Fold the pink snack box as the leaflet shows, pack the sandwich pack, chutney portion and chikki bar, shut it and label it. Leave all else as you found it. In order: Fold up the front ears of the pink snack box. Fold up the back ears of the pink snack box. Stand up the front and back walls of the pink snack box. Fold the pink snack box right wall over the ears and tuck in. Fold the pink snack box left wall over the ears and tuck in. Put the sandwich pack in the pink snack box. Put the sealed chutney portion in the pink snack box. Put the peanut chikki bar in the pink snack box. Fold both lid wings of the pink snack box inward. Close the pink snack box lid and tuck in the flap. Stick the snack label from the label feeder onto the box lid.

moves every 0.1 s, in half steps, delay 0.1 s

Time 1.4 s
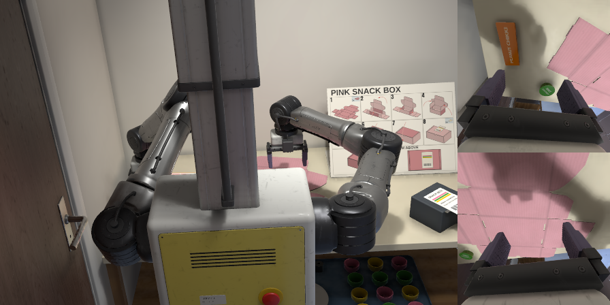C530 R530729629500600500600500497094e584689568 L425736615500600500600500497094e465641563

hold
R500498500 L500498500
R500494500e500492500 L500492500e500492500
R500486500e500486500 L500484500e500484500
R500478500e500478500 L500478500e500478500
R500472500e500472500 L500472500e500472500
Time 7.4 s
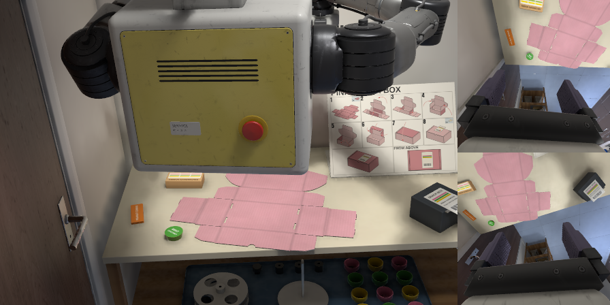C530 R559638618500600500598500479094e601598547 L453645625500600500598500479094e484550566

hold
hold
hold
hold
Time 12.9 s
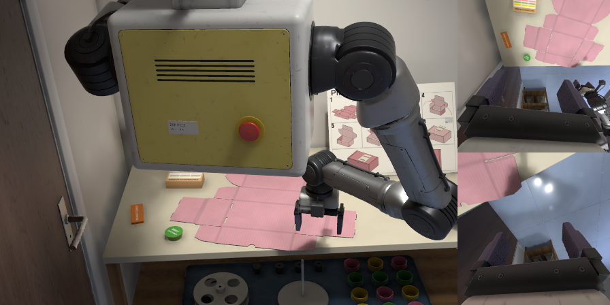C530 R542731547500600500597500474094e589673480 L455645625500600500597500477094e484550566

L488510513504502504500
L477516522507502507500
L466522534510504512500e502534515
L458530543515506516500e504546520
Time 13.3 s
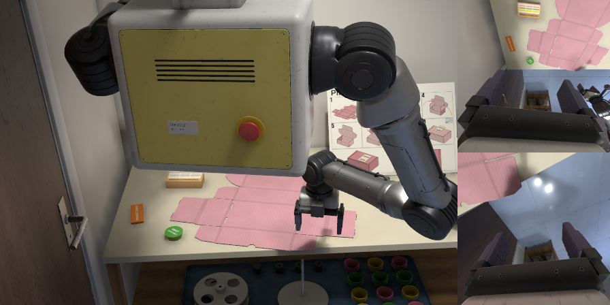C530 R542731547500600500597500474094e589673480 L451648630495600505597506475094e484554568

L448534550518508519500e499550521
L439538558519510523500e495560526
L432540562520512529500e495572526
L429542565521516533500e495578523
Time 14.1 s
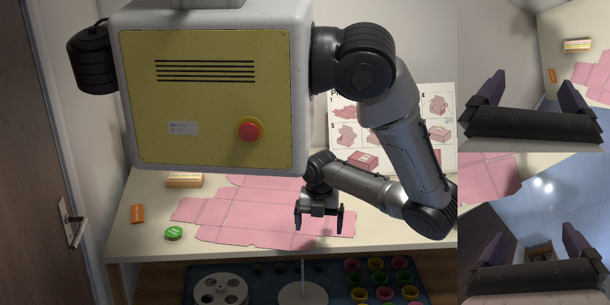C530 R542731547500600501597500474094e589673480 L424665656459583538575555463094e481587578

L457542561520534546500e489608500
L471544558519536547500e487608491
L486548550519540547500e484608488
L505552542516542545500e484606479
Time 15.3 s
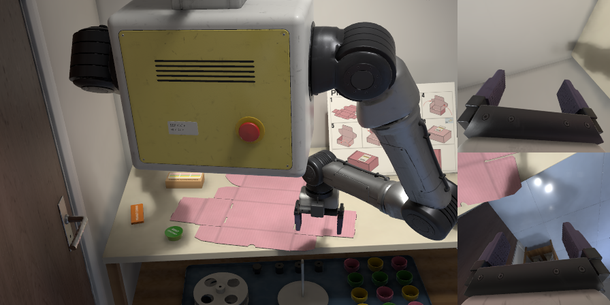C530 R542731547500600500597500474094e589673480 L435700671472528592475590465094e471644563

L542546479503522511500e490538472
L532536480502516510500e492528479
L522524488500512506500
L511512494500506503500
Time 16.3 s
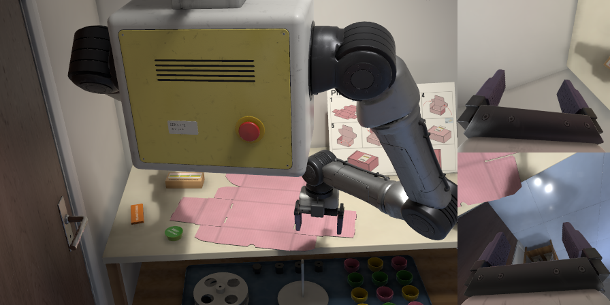C530 R542731547500600500597500474094e589672480 L443709667483525595463588471094e469651558

L479490499502510524500
L473484500506514535500
L469478498506520546500
L470474497506524555500
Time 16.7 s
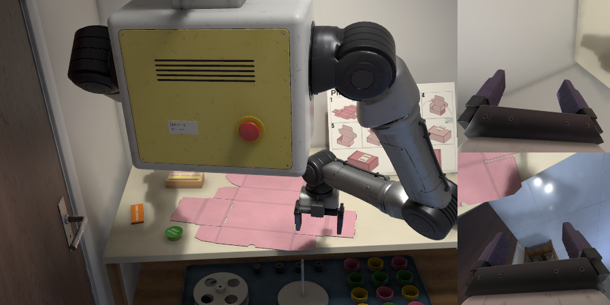C530 R542731547500600500597500474094e589672480 L438706667487519597443579477094e466654556

L474470495508528565500
L480468492510534575500
L490470488509540582500e466538469
L505474483509546587500e463542463
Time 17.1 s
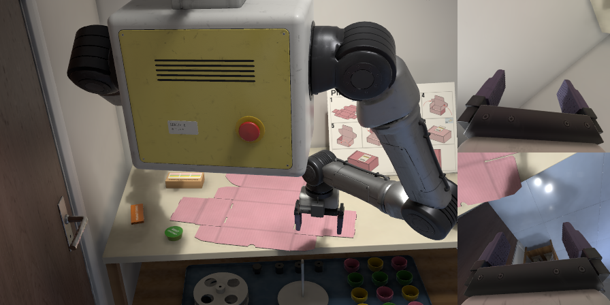C530 R542731547500600500597500474094e589672480 L433699665503510599409541498094e461660551

L522482474508552592500
L535492465508558595500
L546504456507562596500
L556518443507568599500
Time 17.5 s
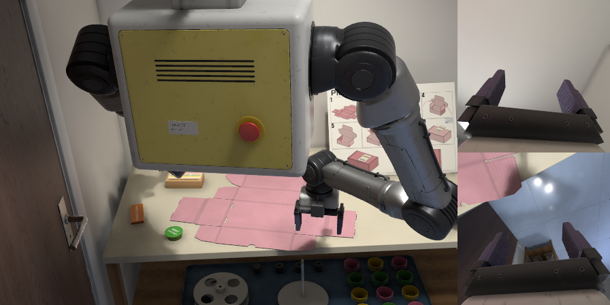C530 R542731547500600500597500474094e589673480 L439697659533517593410475536094e454668542

L564530428505572597500
L567544412505576595500e454536441
L567554401504580590500
L561562390501580585500
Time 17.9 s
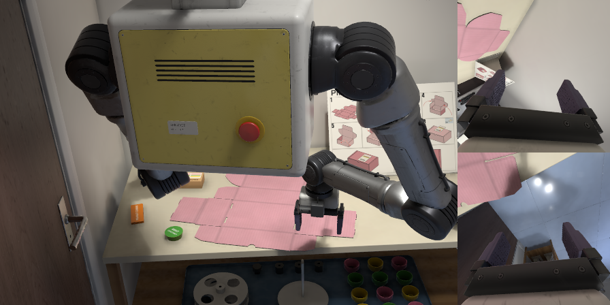C530 R542731547500600500597500474094e589672480 L452704643555547569478429566094e445676530

L555564379499580581500
L549564371496580575500
L539562367494580568500
L530556367494578563500e462514441
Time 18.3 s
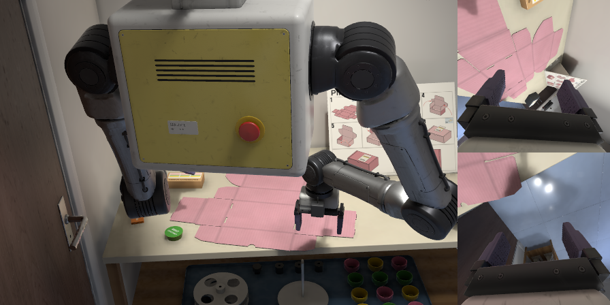C530 R542731547500600500597500474094e589672480 L463717617548580536557440556094e436681517

L523548369492572556500e469510442
L518538372492566547500e470508445
L512530381492562541500e470504447
L508524391492554536500e474502454
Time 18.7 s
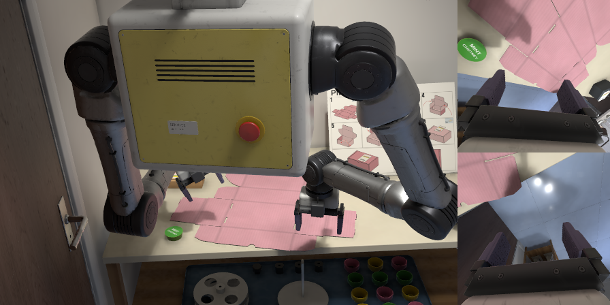C530 R542731547500600500597500474094e589673480 L468727589525596513595473517094e429682504

L506518402493548531500e477500460
L504512416493540526500e479500467
L500508432494532519500e483500474
L501504449495524514500e488500478
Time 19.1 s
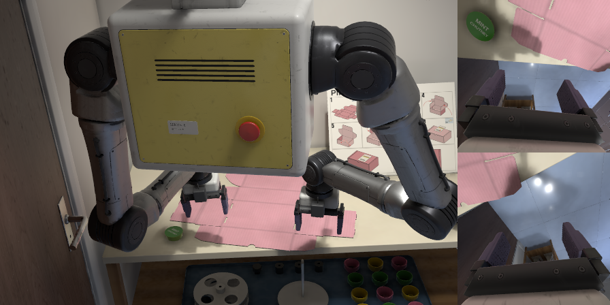C530 R542731546500600500597500474094e589673480 L469730569506600503599495485094e425682497

L500502465496516510500
L502502480497510506500
L500500494
hold
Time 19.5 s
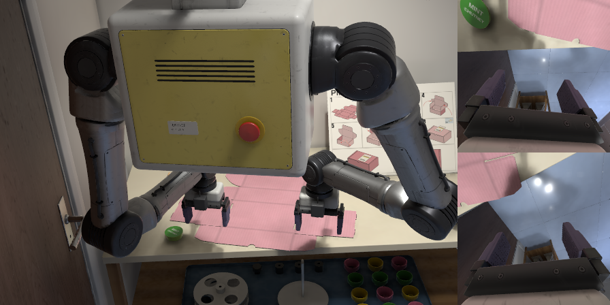C530 R542731547500600500597500474094e589673480 L469731562499600500596501474094e423682495

L500500500
hold
B501500500
B508502500
B521504500
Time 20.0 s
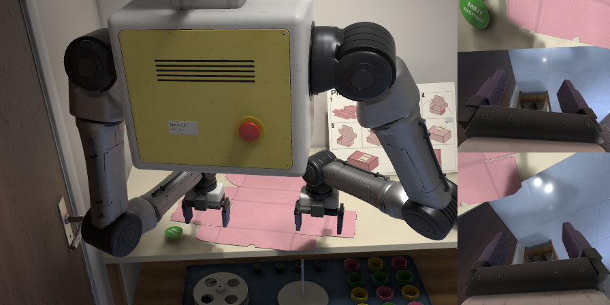C530 R542731547500600500597500474094e589673482 L469731563500600500596500474094e423682496

R499498507500500500500 B536507499
B548510499
B556511499
B560512499
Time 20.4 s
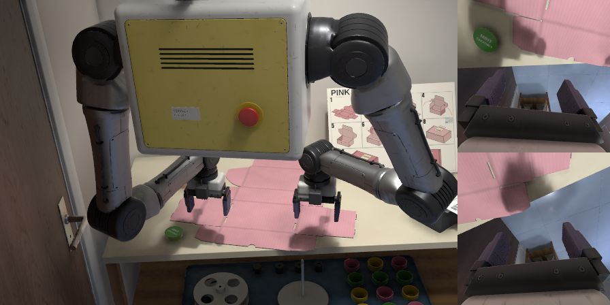C530 R543731567500600500597500474094e590673500 L470731582500600500596501474094e424682515

B559512499
B556511499
B548510499
B538508499
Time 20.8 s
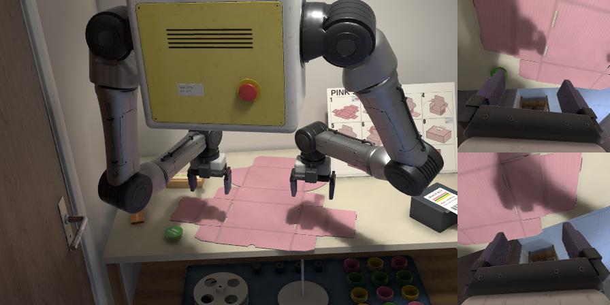C530 R544730592500600500596500474094e591673525 L471730608500600500596500473094e425682540

B525505499
B511502499
hold
hold
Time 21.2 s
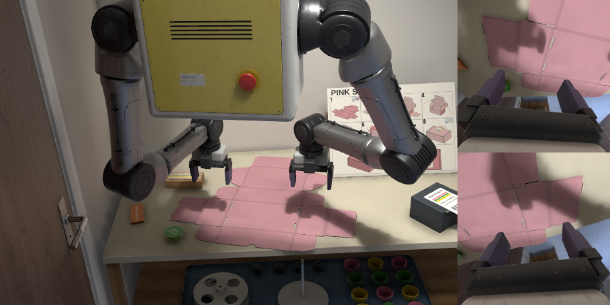C530 R545730598500600500596500473094e591673531 L472730614500600500596500473094e425682547

hold
R500500503
hold
hold
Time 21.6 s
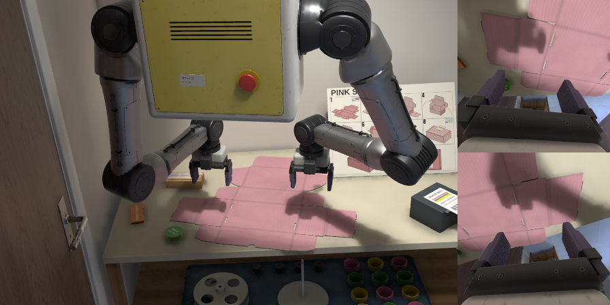C530 R544731597500600500596500473094e591673531 L472731614500600500596500473094e425682546

hold
R499512501500500500460 L500512500500500500460
R500526503500500500460 L499526501500500500460
R499540501500500500460 L499540501500500500460
R500548503 L500548503
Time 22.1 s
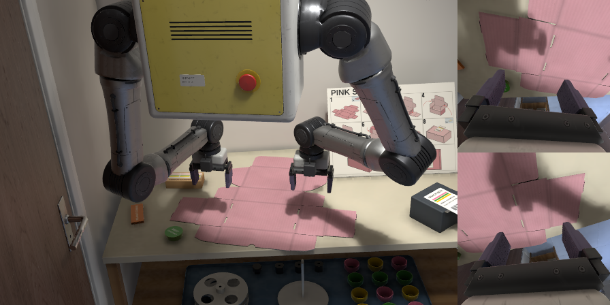C530 R544734598500600500596500473090e589673531 L471734614500600500596500473094e426682547

R500550503500500500460 L500550503500500500460
R500550503500500500460 L500550503500500500460
R499550504500500500460 L499550504500500500460
R499548504500500500460 L497548503500500500460
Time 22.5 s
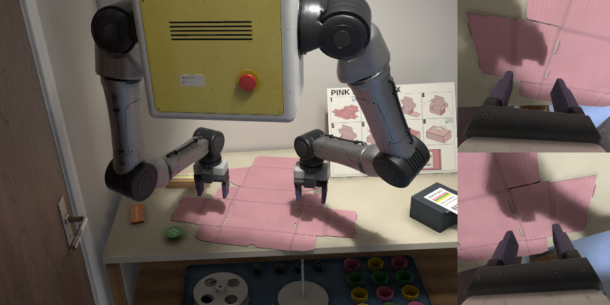C530 R544745598500600500596500473054e585675532 L472745614499600500596500473060e427682549

R500540503500500500460 L497540503501500499460
R499528501500498500460 L499528501501500499460
R500514500 L500516500500498500463
hold
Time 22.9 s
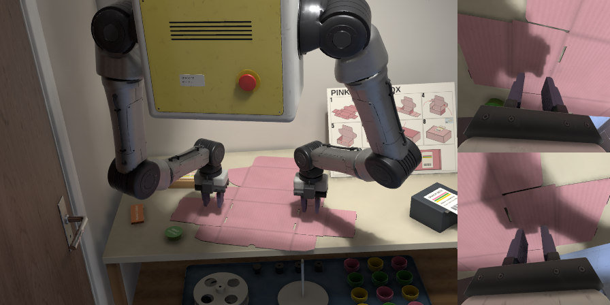C530 R544753599500600500597500474018e583676534 L471753615500600500596500473024e428683550

L500500500500500500500
R500500500
hold
hold
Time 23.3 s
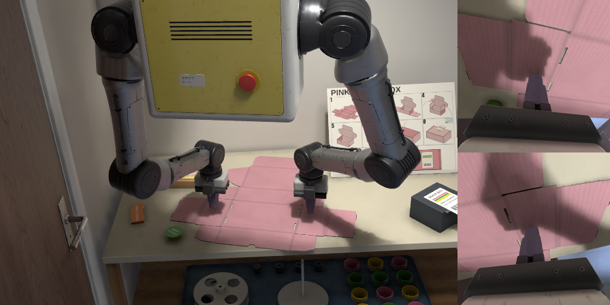C530 R544753599500600500597500474000e583676534 L471753615500600500596500474000e428683550

hold
R499526499500502500500 L501526501
R500550497 L500548503
R498546496 L500546503
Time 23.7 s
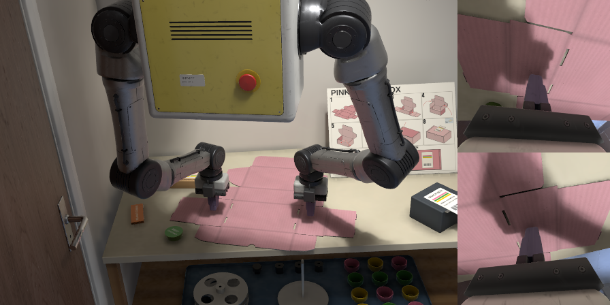C530 R544758599500600500596500473000e580677535 L471758615500600500596500474000e430683551

R501526499 L500528500
R500512503503496500500 L501512493500496500500
R502512504501494499500 L499512486500494500500
R503512508500490500500 L498512476499490499500
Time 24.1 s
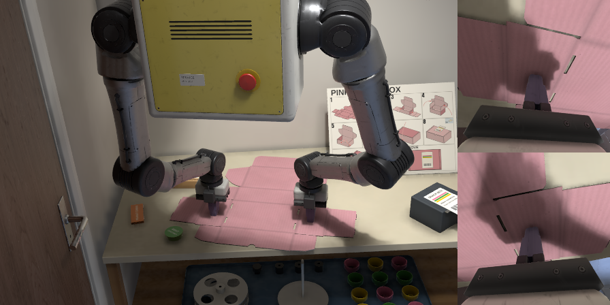C530 R544760599500600500597500475000e579677535 L471760615500600501597501475000e431682552

R503512511500486500500 L496512466499486499500
R502512507500488500500 L494512465499488499500
R502512504500490500500 L496512472500490500500
L496512478
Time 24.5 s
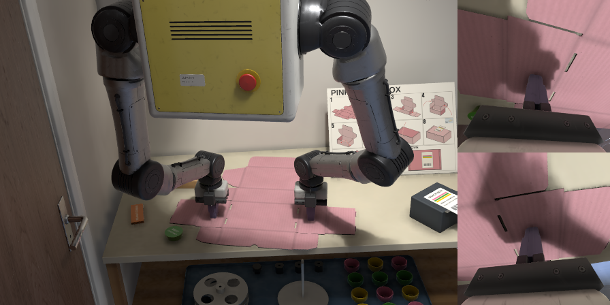C530 R545760601500600500598500483000e580676537 L471760612500600501599500483000e430683547

R500510500 L498510485497498500500
R500500497 L498500487
R500486494 L495486485
R503482476 L488480478500500500500
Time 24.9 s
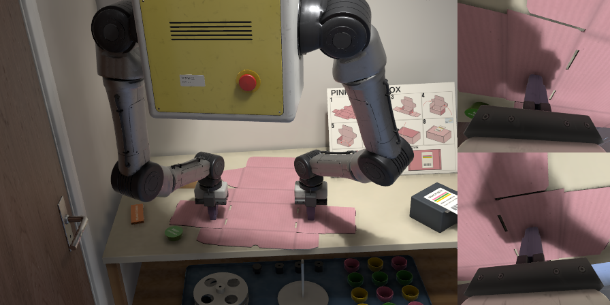C530 R544760600500600500599500484000e580676537 L470760609500600499599500484000e430683545

R510482454e532492462 L478482468
R513486427500502500500e540490442 L465486449500502500500
R515484410e542488428 L458486437
R513484406500502500500e541484423 L455484434500502500500
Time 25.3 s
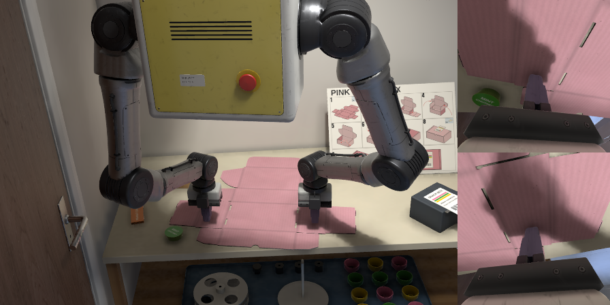C530 R547756587500600500598500483000e588675525 L463756600500600500599500483000e422681535

R515484410500502500500 L457482438500502500500
R514488429500502500500 L464486450500502500500
R509492449 L473492464500502500500
R506494476 L487496482
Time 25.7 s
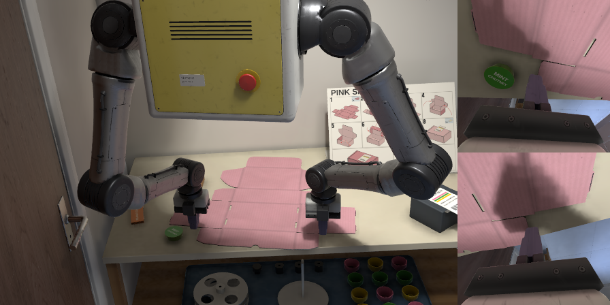C530 R549753571500600500598500481000e594671513 L456753588500600500598500482000e414677525

R501498493
hold
hold
hold
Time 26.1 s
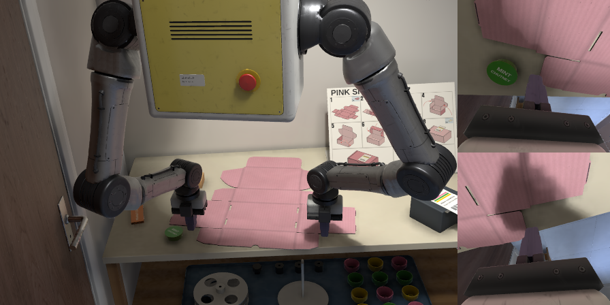C530 R550753570500600500598500481000e595671512 L455752588500600500598500482000e414677524

L500500500
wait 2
R500516500500502500500 L500516503
R499532501 L502532504
R499540501 L500540506500502500500
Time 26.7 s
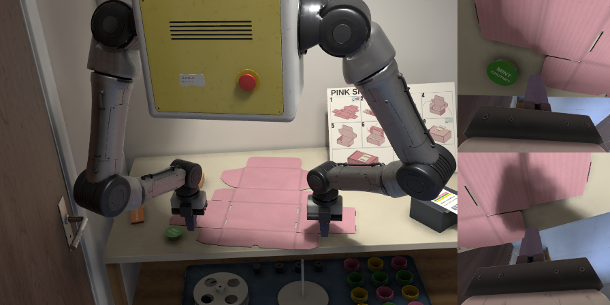C530 R550755570500600500598500481000e593672512 L455755588500600500598500482000e415677525

R499536501 L500536506
R499526501 L500526503
R499516501 L501516501
L500508500
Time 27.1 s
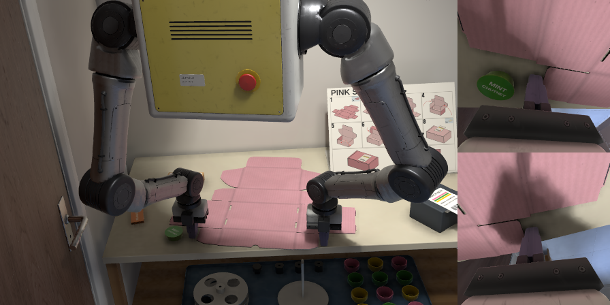C530 R549761570500600500598500481000e590673514 L455761589500600500598500481000e416678528

hold
hold
R492504500 L508504500
R485500502 L515500498
R483496503 L517496497
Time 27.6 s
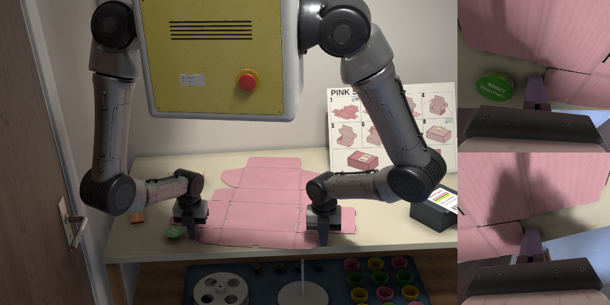C530 R548761571500600500598500481000e590674514 L457761589500600500598500481000e417678527

R492490503 L508490497
R490482502 L511482497
R487476502 L513476498
R485472502 L517472497
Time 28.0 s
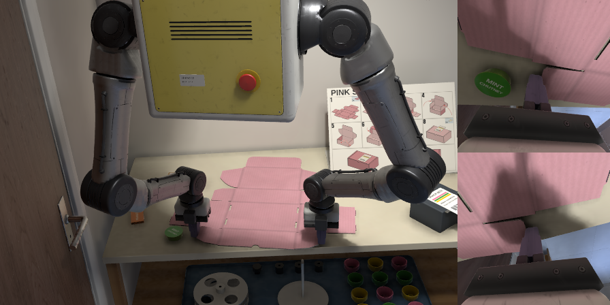C530 R547758571501600500598499481000e590673513 L457758589499600500598501481000e417678526

R485474502 L514474497
R499504499 L500504500
R514536497 L487536502
R507536498 L493536502
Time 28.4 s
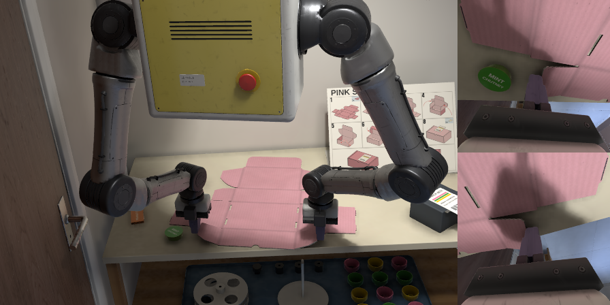C530 R548759571501600500598499481000e590673513 L457759589500600500598500481000e417678527

R494514500502502504500 L504518498
R486492503503500517500e514494499
R480478504505500530500e531486493
R475466507507500534500
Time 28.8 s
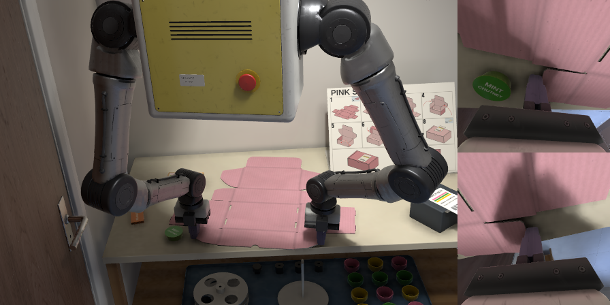C530 R547759571490600502598510480000e593672513 L457761589500600500598500481000e417679527

R466462507507500534500
R455462507507500528500
R445466509504502520500
R433472511500502506500
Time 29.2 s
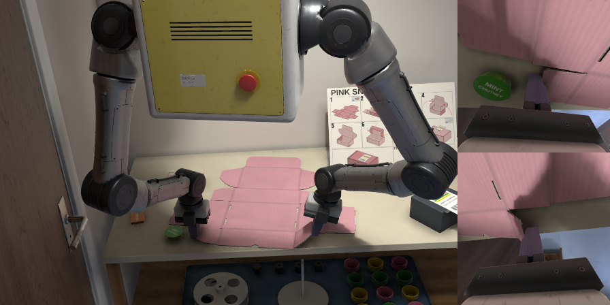C530 R539751572472596506594529481000e596670511 L457761589500600500598500481000e417679527

R434480513498500490500
R434498513497500483500
R438516511497500483500
R451530509500500489500
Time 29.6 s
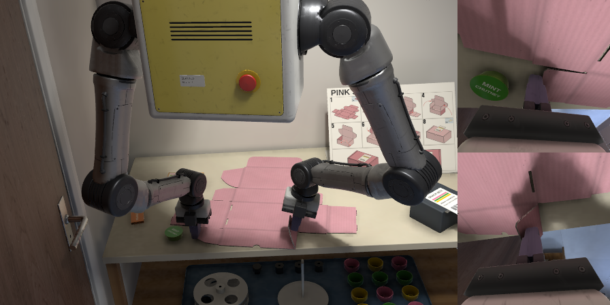C530 R526750575481598504596519480000e584676515 L457761589500600500598500481000e417679527

R463538507
R476540505
R486534503 L503498500500500497500
R493522502 L507488498498500485500
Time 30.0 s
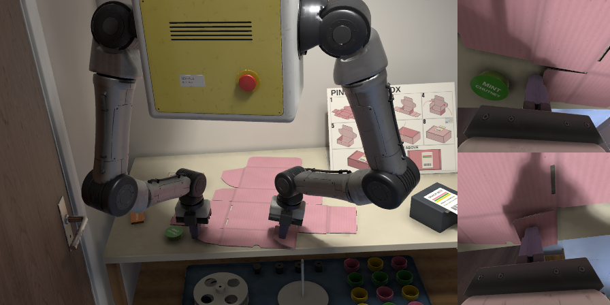C530 R520758576483598504597517480000e576679518 L457761589501600500598499481000e417679527

R497514500 L514476497495500470500
L520468496493500466500
L530464495494500468500
R499506499500500500500 L539464493495500473500
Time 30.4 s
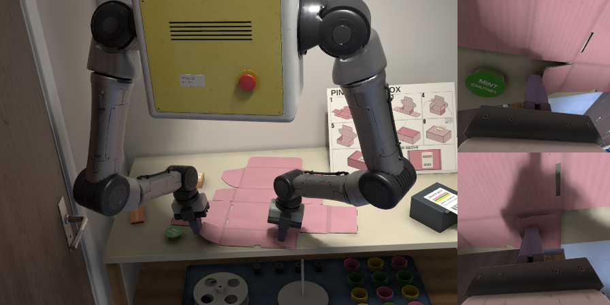C530 R520759576483599504597517480000e576679518 L461754588522597496596477481000e412677526

L551466490497502483500
L563472488500502497500
L565480486503500511500
L563498488502500518500
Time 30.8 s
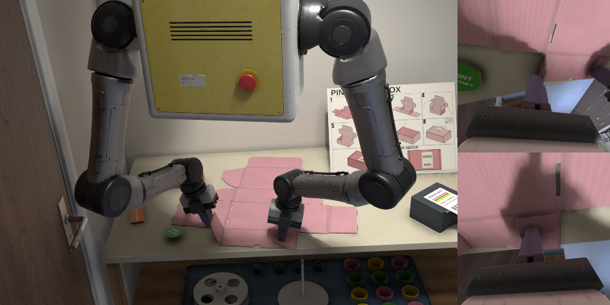C530 R520759576483599504597517480000e576679518 L472748586526597495595474481000e417678524

L560518488502500518500
L549532491
L535540492502500504500
L521540495
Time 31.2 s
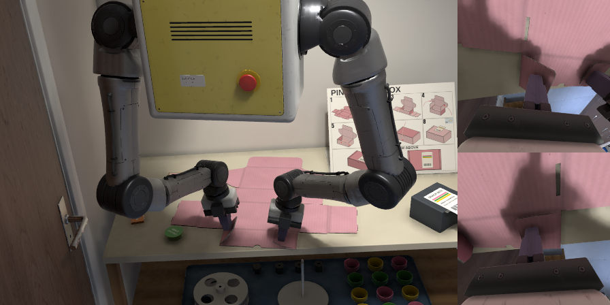C530 R520759576483599504597517480000e576679518 L483754584517598497596482481000e428680525

L514534497
L506522497
L501514499
hold
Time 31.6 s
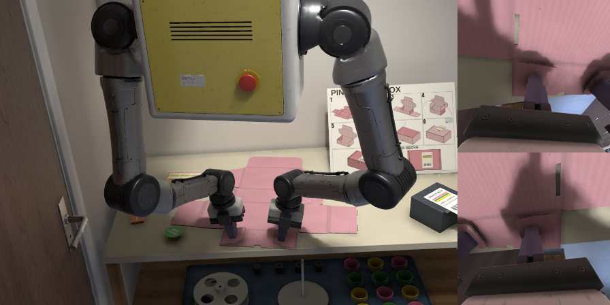C530 R520759576483599504597517480000e576679518 L485759583517598497597483481000e430680527

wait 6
R500502500 L497498500
R510478498500500494500 L487474502500500506500
R524450495497500489500 L473448505502500513500
R541442491498500485500 L459442509503500517500
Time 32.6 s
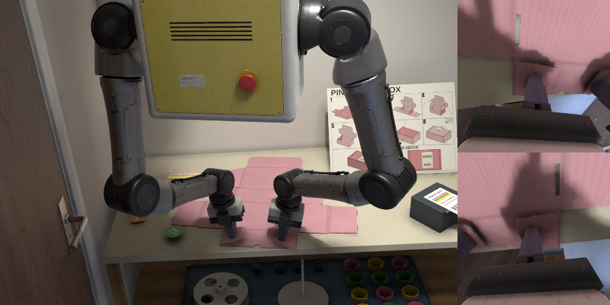C530 R521756576486599503597514481000e578679517 L483755583514599497597485481000e429680525

R555452488497500483500e542482493 L448454509503500517500
R565472486497500483500 L437474512503500517500
R569490493497500486500 L434490518503500514500
R554502515497500492500 L455500534
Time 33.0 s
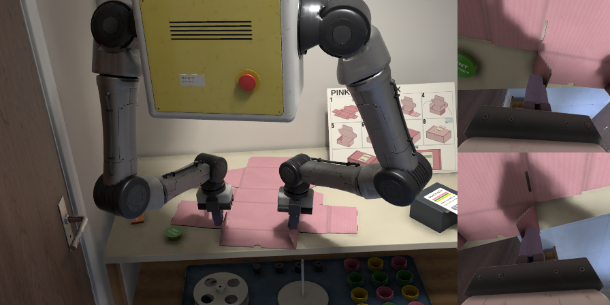C530 R533747574498600501598503480000e587675515 L472747586502600500598498480000e422678524

R536504544 L482504554500500503500
R534506572 L495506582
R540508589 L497508598
R543510595 L496508602
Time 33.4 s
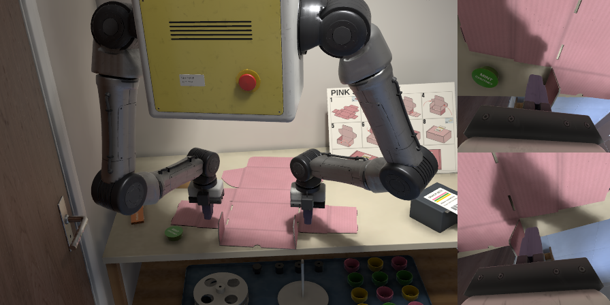C530 R542748584500600500598500480000e588675524 L468748599500600500598500480000e424681536

R543508595 L496508602
R543508592 L496510602
R543510592 L496510602
R543510592e492488577 L494508604
